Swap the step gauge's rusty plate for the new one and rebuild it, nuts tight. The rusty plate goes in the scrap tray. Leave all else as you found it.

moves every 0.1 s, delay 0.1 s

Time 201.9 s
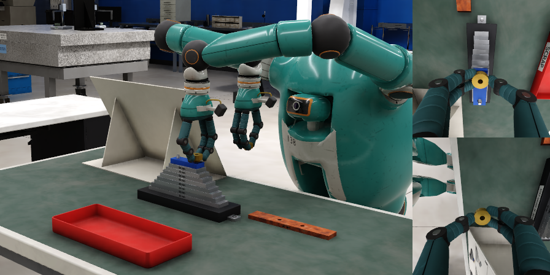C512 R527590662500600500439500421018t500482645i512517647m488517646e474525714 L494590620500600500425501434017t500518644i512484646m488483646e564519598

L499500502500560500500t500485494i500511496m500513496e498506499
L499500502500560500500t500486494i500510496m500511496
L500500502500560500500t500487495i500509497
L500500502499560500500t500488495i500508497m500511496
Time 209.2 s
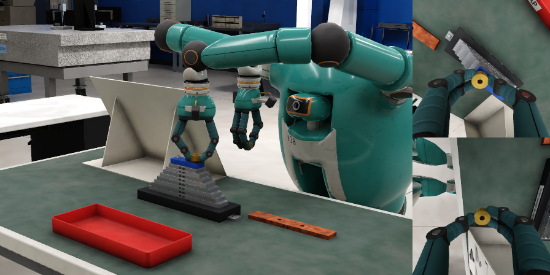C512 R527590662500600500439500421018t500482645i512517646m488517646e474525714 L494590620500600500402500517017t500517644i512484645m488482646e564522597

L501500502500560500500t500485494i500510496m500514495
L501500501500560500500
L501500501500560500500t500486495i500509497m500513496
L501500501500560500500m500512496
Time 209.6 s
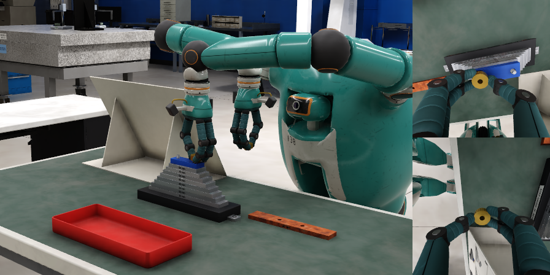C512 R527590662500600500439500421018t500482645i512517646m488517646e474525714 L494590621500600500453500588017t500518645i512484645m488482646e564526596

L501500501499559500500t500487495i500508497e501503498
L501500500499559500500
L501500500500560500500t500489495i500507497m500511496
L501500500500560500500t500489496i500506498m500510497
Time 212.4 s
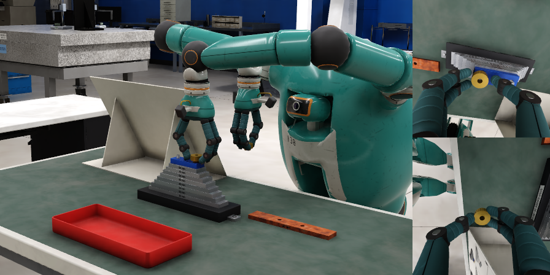C512 R527590663500600500439500421018t500482645i512517646m488517646e474526714 L494590621500600500410500544032t500525645i512476646m488476647e564524596

L500500499501441501500
L500500499500440500500e500489505
L500500499500440500500
L500499500500441500500
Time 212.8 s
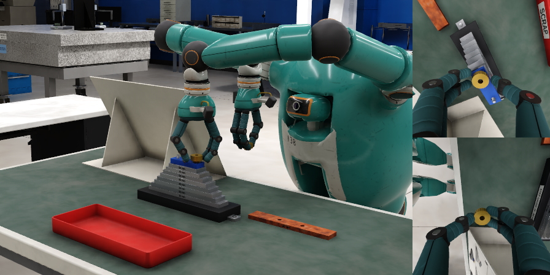C512 R527590663500600500439500421018t500482645i512517646m488517646e474525714 L494590620500600500410500457032t500525645i512476646m488476647e564520598

L501501500501441500500
L501500499501440500500
L501500500501440500500
L500499501500441500500e501488507
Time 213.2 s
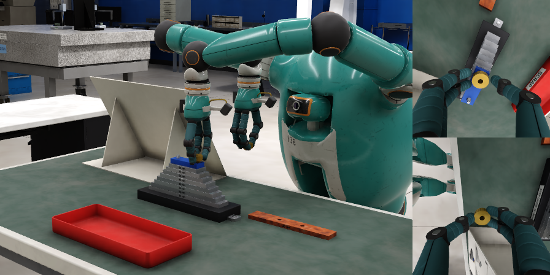C512 R527590663500600500439500421018t500482645i512517646m488517646e474525714 L494590620500600500477500403032t500525645i512476646m488476647e565517599

L501500500500441500500
L501500500501440500500
L501500500501444500500
L500500500500466500500
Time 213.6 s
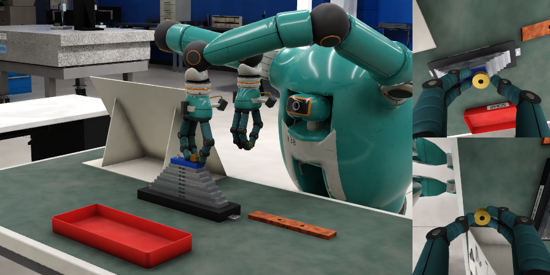C512 R527590663500600500439500421018t500482645i512517646m488517646e474525714 L495590620500600500562500421032t500525645i512476646m488476647e565512602

L500500501500488500500
hold
hold
L500500499500501500500t500496500i500504500m500504500
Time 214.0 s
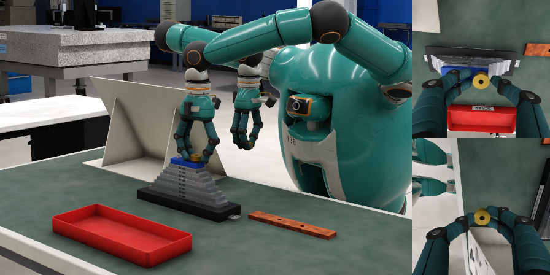C512 R527590663500600500439500421018t500482645i512517646m488517646e474525714 L495590620500600500576500435032t500525645i512476646m488476647e564511603

Lt500492500i500507500m500507500
L500500500500501500500t500491497i500507498m500508498
L500500500500503500500t500498500i500502500m500502500
L500500500500513500500t500501500i500504500
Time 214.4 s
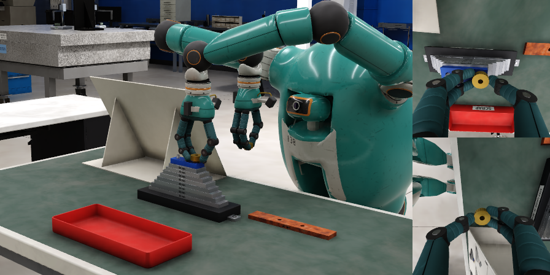C512 R527590663500600500439500421018t500482645i512517646m488517646e474525714 L495590620500600500575500434021t500519645i512482645m488481646e564511603

L500499500500525500500t500502501i500502501
L499500500500538500500i500503500
L499500499499549500500t500492497i500505498m500506498
L499501500499554500500t500480492i500513495m500515495e500507496
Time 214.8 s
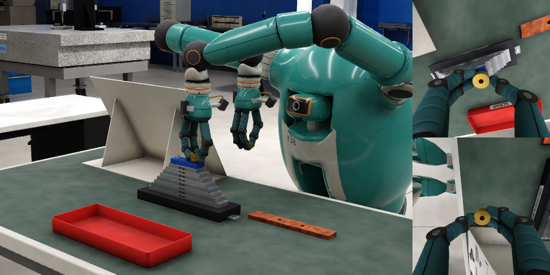C512 R527590663500600500439500421018t500482645i512517646m488517646e474525714 L494590620500600500539500408023t500522646i512483647m488481647e565513602

L499500500500555500500t500471485i500522490m500523490
L499500500500555500500t500466480i500528486m500526487
L499500501500555500500t500466479i500528486m500526487
L499499501499555500500t500466479i500529485m500527486
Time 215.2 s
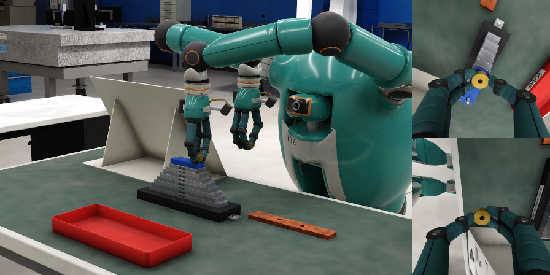C512 R527590663500600500439500421018t500482645i512517646m488517646e474525714 L494591620500600500459500409015t500517644i512485645m488485645e565517599

L499499501499555500500m500527487
L499499501499556500500
L500499501500556500500
L500499502500555500500
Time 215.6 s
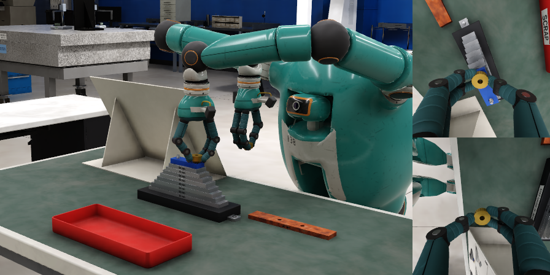C512 R527590663500600500439500421018t500482645i512517646m488517646e474525714 L494591620501600500405501470015t500517644i512485645m488485645e564521598

L500499502500555501500e500503498
L500499501500555501500
L500499501499555500500
L500499501499555500500
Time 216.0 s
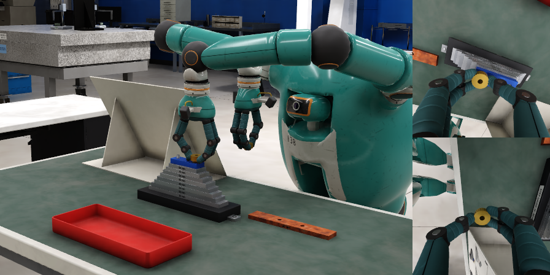C512 R527590663500600500439500421018t500482645i512517646m488517646e474525714 L494591621500600500413500550015t500517644i512485645m488485645e564523596

L500499501500554500500t500468482i500527487m500525488
L501499501500546500500t500468481i500527486m500526487
L500499501500537501500t500472485i500524489m500522490
L500499500500528500500t500476488i500521491m500519492
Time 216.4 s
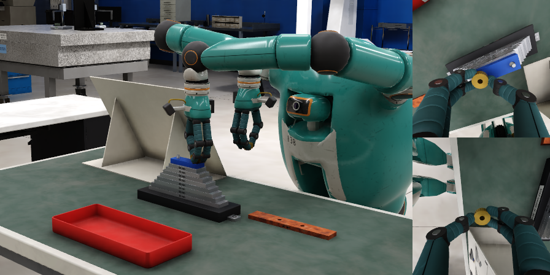C512 R527590663500600500439500421018t500482645i512517646m488517646e474525714 L494591621500600500469500595015t500517644i512485645m488485645e564526596

L500499500500520500500t500474487i500522490m500521491
L500499500500510500500t500474487m500520491
Lm500521491
Lt500471484i500525488m500523489
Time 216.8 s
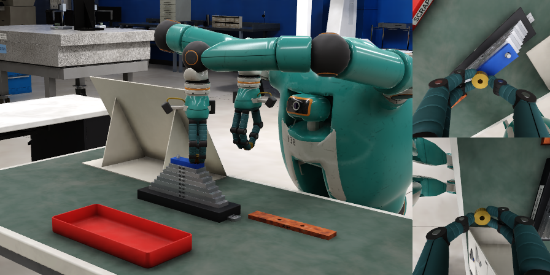C512 R527590663500600500439500421018t500482645i512517646m488517646e474525714 L494591621500600500493500600015t500517644i512485646m488485645e564528595

Lt500467481i500528486m500526487
Lt500466479i500529485m500527486
Lt500466480
hold
hold
L500498500
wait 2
L500498500500509500500
L500498500500518500500
L500498500500531500500
L500498500500543500500
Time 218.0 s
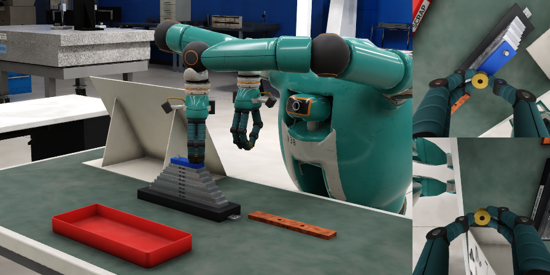C512 R527590663500600500439500421018t500482645i512517646m488517646e474525714 L494591621501600500506500600015t500517644i512485646m488485645e564528595

L500498500500549500500e501501499
L500498500500550500500
L500498500500550500500
L500498500500548500500
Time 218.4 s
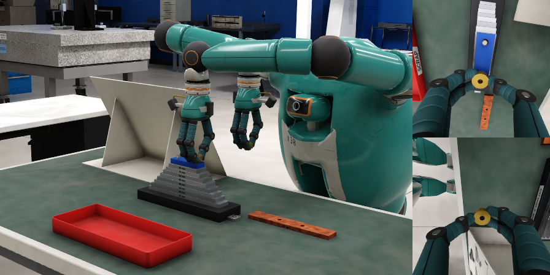C512 R527590663500600500439500421018t500482645i512517646m488517646e474525714 L495591621500600500568500573015t500517644i512485646m488485645e564529594

L500498500500543500500
L500498500500536500500
L500498500500528500500
L500498500500521500500
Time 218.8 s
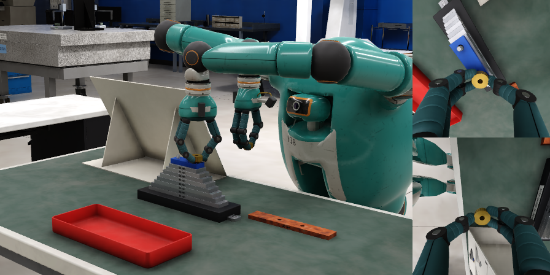C512 R527590663500600500439500421018t500482645i512517646m488517646e474525714 L495591620500600500598500519015t500517644i512485646m488485645e564531594

L500498500500512500500
hold
hold
hold
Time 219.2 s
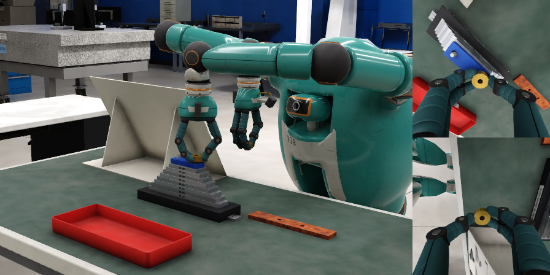C512 R527590663500600500439500421018t500482645i512517646m488517646e474525714 L495591620500600500600500500015t500517644i512485646m488485645e564532593

Rt500507498i500492497
hold
L500497501
hold
Ri500493498m500495499
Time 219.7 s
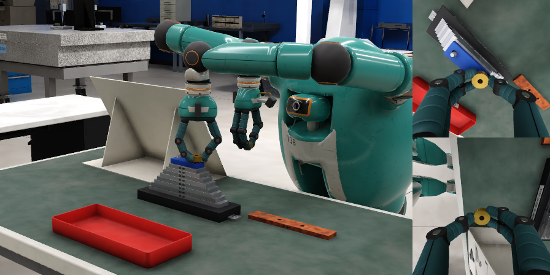C512 R527590663500600500439500421018t500481645i512516646m488516646e474525714 L495591620500600500600500500015t500517644i512485646m488485645e564532593

Rt500507498i500494498
hold
Rt500506498m500496498 Lt500482492i500516494m500515494
Rt500505498i500495498 L500497500500500500500t500499500i500501500m500501500
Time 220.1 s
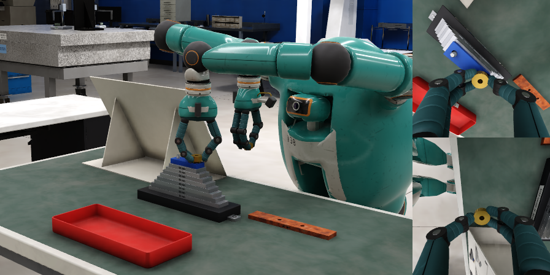C512 R527590662500600500439500421018t500481645i512516646m488516646e474525714 L495591620500600500600500500015t500517644i512485646m488485645e564532593

Rt500504499m500497499 L500497501500498500500t500501500i500499500m500499500
L500498501500495500500t500502500i500498500m500497500
Rt500507498m500496499 L500499501500485500500t500502499i500497499m500497499
Ri500495498 L500501501500472500500t500504500i500494500m500495500
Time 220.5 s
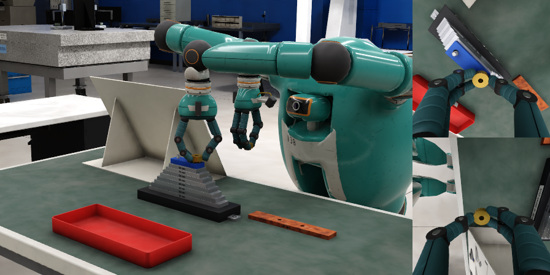C512 R527590663500600500439500421019t500480646i512516646m488516646e474525714 L495590620500600500600500505020t500520645i512483646m488482646e564531594

L500501500500463500500t500506500i500494500m500494500e500494501
Rt500506498 L501501500501460500500m500496501
Ri500495499m500497499 L501500500501460500500t500502501
Rt500505498i500496499 L500500500500460500500
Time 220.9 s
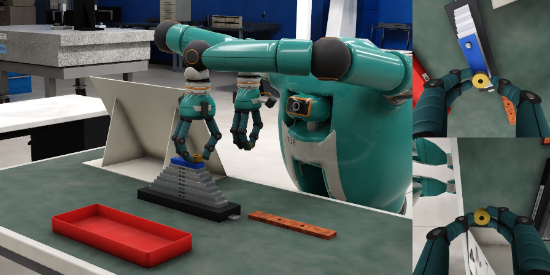C512 R527591663500600500439500421018t500481645i512516646m488516646e473526714 L495590621500600500585500552031t500525645i512477646m488477646e564530594

L499500500500469500500m500499500
Rm500497499 L500500500500485500500
hold
hold
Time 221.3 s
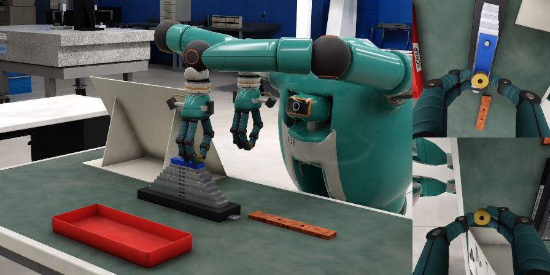C512 R527590663500600500439500421019t500481645i512517646m488517646e473526714 L494590621500600500555500583033t500526646i512476646m488476646e564529594

Rt500506498i500495498m500496499 L500499500500500500500
Rt500507498i500494498
Lt500491500i500507500m500508500
L500500500500501500500t500496499i500502500m500502500
Lt500484494i500512497m500512497
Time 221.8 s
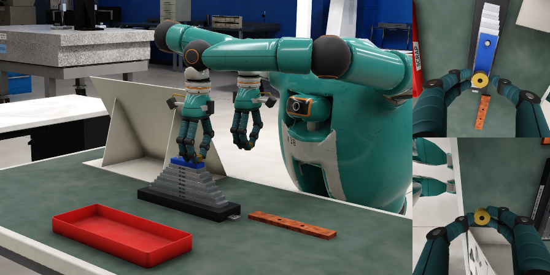C512 R527590663500600500439500421018t500481645i512516646m488517646e473526714 L494590621500600500555500584030t500524646i512477646m488477646e564529594

Rt500505499i500495499 L500500500500501500500t500495500i500504500m500505500
Ri500496499 L500500500500508500500t500502501i500498501
Rm500497499 L500500500500521500500t500489496i500508497m500508497
Rt500504499i500497499 L500501500500530500500t500474486i500520491m500519491
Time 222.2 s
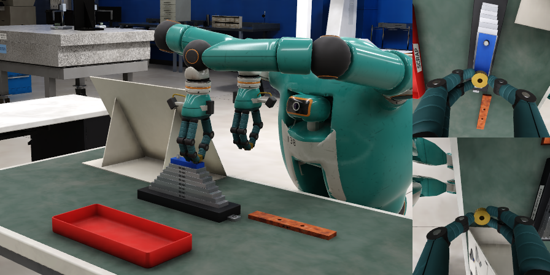C512 R527590663500600500439500421019t500481646i512517646m488517646e473525714 L495590621500600500560500580020t500519645i512481646m488482647e564529594

Rt500503499m500499500 L500500500500532500500t500467480i500526488m500524488
Rt500502499i500498499 L500499500500532500500t500466478i500526488m500526487
Ri500499500 L499499500499534500500m500525488
Rt500501499m500500499 L499499500500531500500t500467479
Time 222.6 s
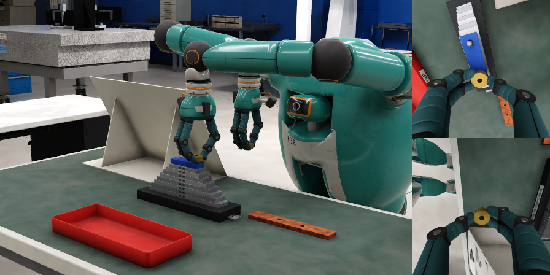C512 R527590663500600500439500421019t500481646i512517646m488517647e473526714 L495590621500600500589500546015t500516644i512483645m488484645e565531594

L499499500500524500500
Rt500502499i500498499m500499499 L499499500500516500500
Rt500505498i500496498m500497499 L499499501500508500500
Rt500509498i500493498m500494499
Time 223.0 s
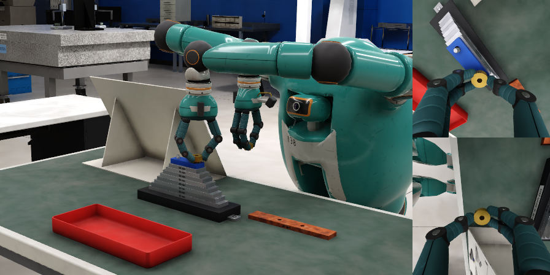C512 R527590663500600500439500421020t500480645i512517647m488518646e473525714 L495590620500600500599500513015t500516643i512483645m488484645e565532593

Rt500512496i500491497m500491498 L499499501500502500500
Rt500512496i500490497
Rt500509496i500492497m500493497
Rt500505498i500495498m500496498 Lt500482492i500514495m500513495
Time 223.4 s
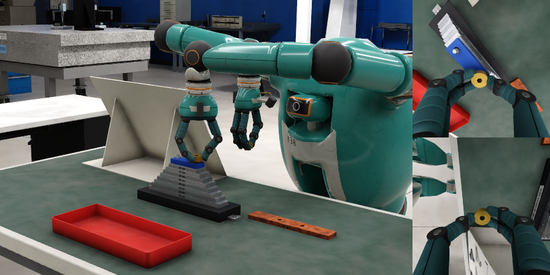C512 R527590663500600500439500421017t500482645i512517646m488517646e473525714 L495590620500600500599500511015t500516643i512483645m488484645e565532593

Rt500504499i500497499m500497499 L499498501t500501500i500501500m500501500
Rt500504499 Lt500501500i500499500m500499500
Rt500506498i500496499m500496499 L499498501t500502500i500498500m500497500
Lt500502500i500497500m500496500
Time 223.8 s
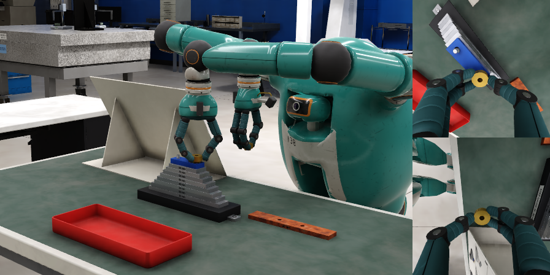C512 R527590663500600500439500421019t500481645i512517646m488517646e473526714 L495590620500600500599500511019t500519644i512482646m488483646e564532593

Lt500506500i500493500m500492500
Rt500505498m500497499 L500494500t500509501i500493501m500491501
L500484500500499500500t500507501i500494501m500493501e501488503
R499494499 L504476497500493500500
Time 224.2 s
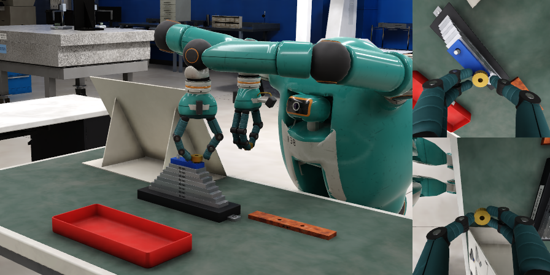C512 R527590663500600500439500421018t500482645i512517646m488517646e473526714 L495589621500600500600500510032t500525645i512476646m488476646e564531594

R498484499500499500500m500496499 L511473491500484500500
R494472495500497500500t500506498i500495498 L522479482500475500500i500499500
R487460488500496500500m500495499 L534484472500468500500i500499500
R476458481500495500500 L543492464501463500500
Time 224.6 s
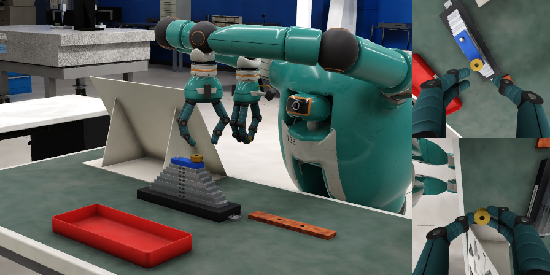C512 R526584662500600500441500419019t500482645i512517646m488517646e474522716 L499578617500600500595500532039t500528645i512473646m488472647e570524591

R465464473500494500500e503489502 L548499460501461500500
R457476467500493500500e503496496 L548504459500461500500
R453488463500492501500e503504488 L547507461500461499500t500501500
R451500462500492501500i500496499m500496499e503510483 L540507467501464499500
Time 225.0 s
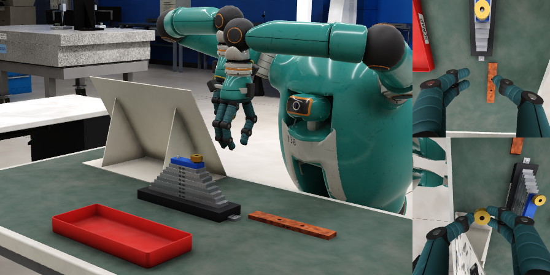C512 R512568651501600500448500415018t500482645i512517646m488517647e475518716 L519577599499600500562501578039t500528645i512472646m488472647e591522578

R451512463500492501500e503514481 L529507476501468500500
R455521466499492501500t500505499e503516481 L516503486500477500500
R462529472499493501500 L506501495500490499500
R473532480499494501500i500496499m500497499
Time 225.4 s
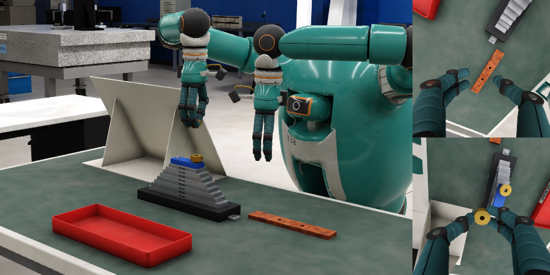C512 R491572636501600500459501409018t500482645i512517646m488517647e477524708 L532580588499600500520500598040t500529645i512472646m488472647e606522573

R486529489499496501500t500504499i500497499 L499499500500500500500
R495521495499497501500t500503499i500498499m500498499
Rt500502499
R500502500t500501499m500499499
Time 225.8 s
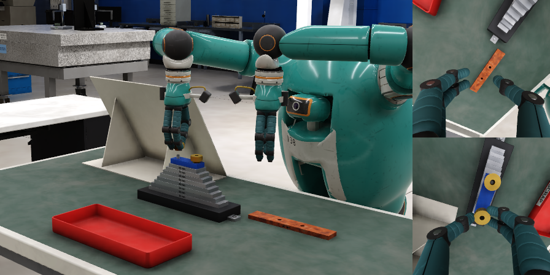C512 R483583630500600500465500406019t500481646i512517646m488517647e477531704 L532580588500600500518500598040t500529645i512472646m488472647e606522573

Ri500499500
Rt500504498i500497499m500498499
Rt500508498i500495499m500495499
Rt500511496i500492497m500492497
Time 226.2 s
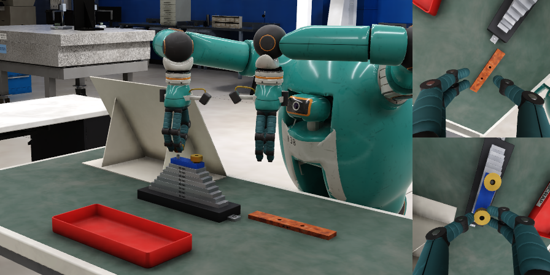C512 R483584630500600500466500406020t500481645i512517646m488517646e476531704 L532580588500600500518500598040t500529645i512472646m488472647e606522573

Rt500512496i500491497m500491497 L500502500
Rt500510496
Rt500508497i500493498m500493498
Rt500507497m500494498
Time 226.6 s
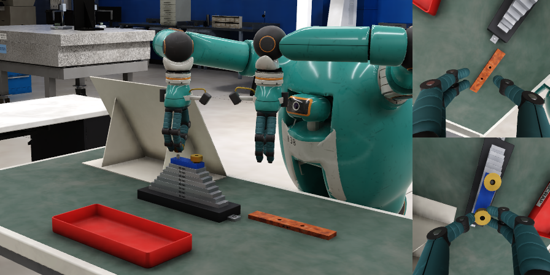C512 R483584630500600500465500406017t500482645i512517646m488517646e476531704 L532580588500600500518500598040t500529645i512472646m488472647e606522573

Ri500494498
Rt500506498
Lt500507502i500493502m500493502
Lt500521505i500478504m500478504
Rt500507498m500495499 Lt500533503i500468502m500466502
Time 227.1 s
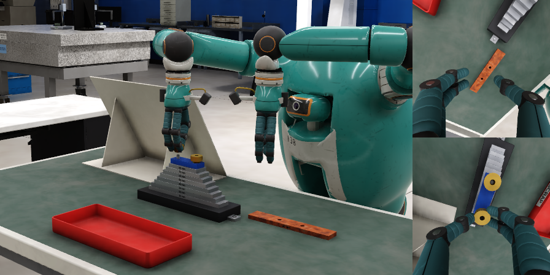C512 R483584630500600500465500406018t500482645i512517646m488517646e476531704 L532580588500600500518500598047t500533647i512468648m488468648e606522573

Lt500536498i500462498m500466499
Li500473496m500474496
Lt500515496
hold
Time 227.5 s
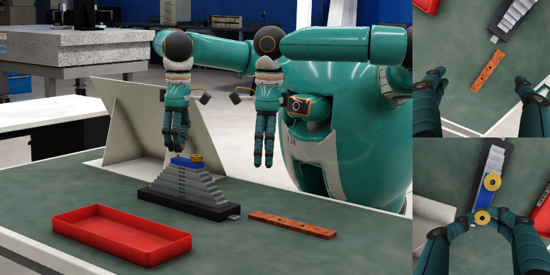C512 R483584630500600500465500406018t500482645i512517646m488517646e476531704 L532580588500600500518500598124t500571647i512429648m488430648e606522573

Lt500503499
hold
R500501500t500505498i500496499 Lt500492500i500507500m500507500
R500503501m500496499 Lt500487500i500512500m500512500
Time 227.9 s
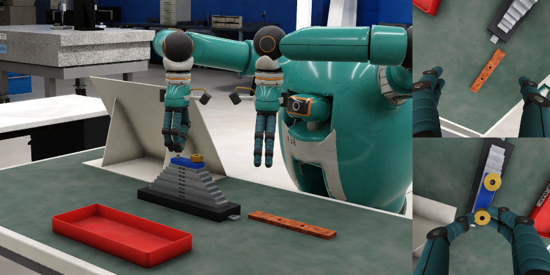C512 R483584630500600500465500406018t500482645i512517646m488517646e476531704 L532580588500600500518500598126t500575645i512427647m488427647e606522573

R500505502i500497499 Lt500488500i500511500m500511500
R500505501t500504499m500497499 Lt500491499i500511499m500510499
R500504500 Lt500494500i500511500m500510500
R500504500501500500500i500496499m500496499 Lt500495500i500511500m500511500
